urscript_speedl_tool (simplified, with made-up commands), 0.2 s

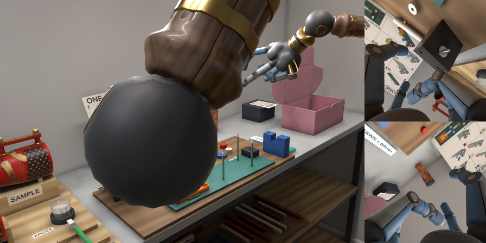R 263 256 1172, -55 70 45, -55 -71 44, 18, tips 0 34 122, 71 17 184, 0 72 179, -77 0 179. L -193 390 844, -32 64 70, 26 77 -59, 18, tips 0 -34 122, 62 0 179, 0 -72 179, -62 0 179. Base. Camera 515, -2 32 95, 100 5 0

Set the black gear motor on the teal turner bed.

right: speedl(in_tool([0.000, 0.000, 0.000, 0.00, 0.00, 0.00]), a=5)
right: rq_move(232)
right: set_thumb([0.000, 0.000, 0.000])
right: set_index([0.000, 0.000, 0.000])
right: set_middle([0.000, 0.000, 0.000])
right: set_ring([0.000, 0.000, 0.000])
left: speedl(in_tool([0.001, 0.002, 0.001, 0.01, 0.01, 0.01]), a=5)
left: rq_move(231)
left: set_thumb([0.000, 0.000, 0.000])
left: set_index([0.000, 0.000, 0.000])
left: set_middle([0.000, 0.000, 0.000])
left: set_ring([0.000, 0.000, 0.000])
set_base([0.000, 0.000, 0.00])
